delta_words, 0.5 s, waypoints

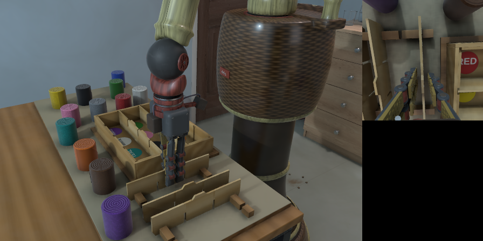R -27 447 602, 1 100 0, -53 0 85, 22. Base. Camera 1257, 0 45 89, 100 0 0

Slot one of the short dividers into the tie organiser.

R right 1 down 11 tipaway 0 B500500500
